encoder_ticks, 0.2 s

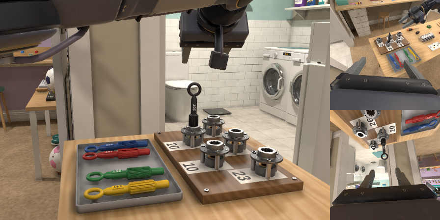R joints 27 71 76 60 142 -62 122, 653 -42 236, 16 82 -55, -98 20 1, 60. L joints -3 -19 -10 129 21 28 119, 399 224 318, 70 -37 -62, -48 -88 -2, 110. Torso joints 495. Camera 409 -646 288, 26 93 -24, 96 -27 1
2356,2860,2910,2728,3660,1337,3435,60,2019,1830,1939,3512,2291,2371,3408,110,495

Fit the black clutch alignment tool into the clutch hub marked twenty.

done
